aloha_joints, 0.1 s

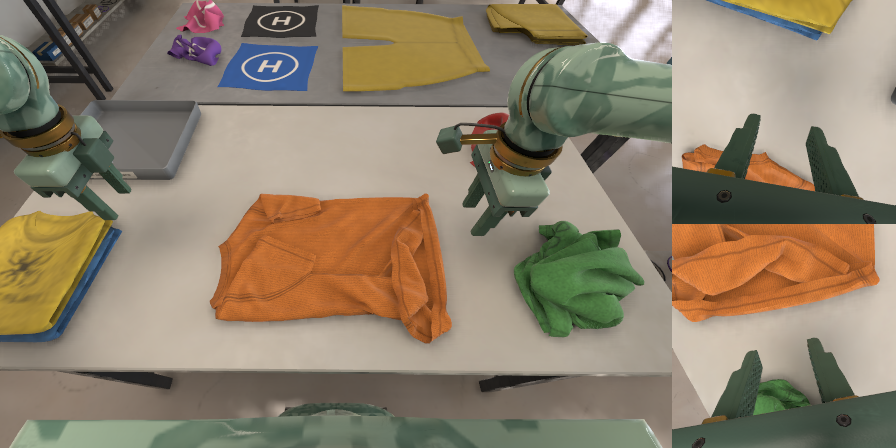R joints 101 54 -96 122 120 -103 10, 423 -218 142, 1 0 -100, 100 -1 1, 44. L joints 87 69 -78 110 123 -112 -13, 453 362 142, 0 0 -100, 100 0 0, 44. Torso joints 290. Base. Head 0 56. Camera 156 3 513, 56 0 -83, 0 -100 0
[1.518, 1.208, -1.366, 1.914, 2.138, -1.950, -0.235, 0.40, 1.761, 0.940, -1.668, 2.122, 2.100, -1.797, 0.179, 0.40, 0.290, 0.000, 0.000, 0.000, -0.001, 0.978]

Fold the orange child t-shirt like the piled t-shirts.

[1.522, 1.202, -1.368, 1.916, 2.141, -1.955, -0.225, 0.40, 1.759, 0.945, -1.667, 2.120, 2.099, -1.795, 0.171, 0.40, 0.290, 0.000, 0.013, -0.001, -0.001, 0.979]
